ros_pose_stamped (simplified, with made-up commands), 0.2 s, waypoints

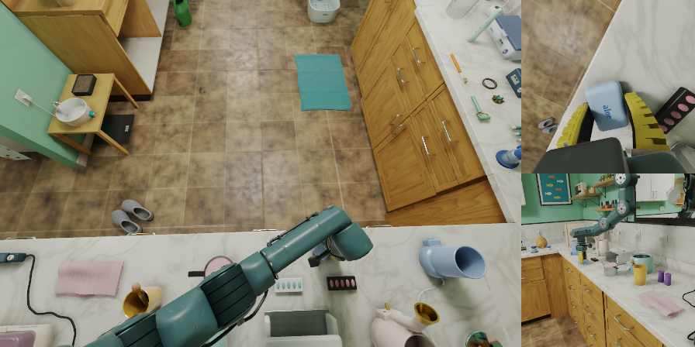R 431 -6 20, 0 0 -100, 40 -92 0, 51. Base. Camera 223 51 775, 15 33 -93, 91 -41 0
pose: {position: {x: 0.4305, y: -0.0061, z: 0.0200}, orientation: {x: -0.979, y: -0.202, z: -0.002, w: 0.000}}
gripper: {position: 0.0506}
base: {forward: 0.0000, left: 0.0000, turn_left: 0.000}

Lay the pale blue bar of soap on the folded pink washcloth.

pose: {position: {x: 0.3987, y: 0.0062, z: 0.0802}, orientation: {x: -0.970, y: -0.243, z: 0.000, w: 0.000}}
gripper: {position: 0.0410}
base: {forward: -0.0004, left: 0.0001, turn_left: 0.000}
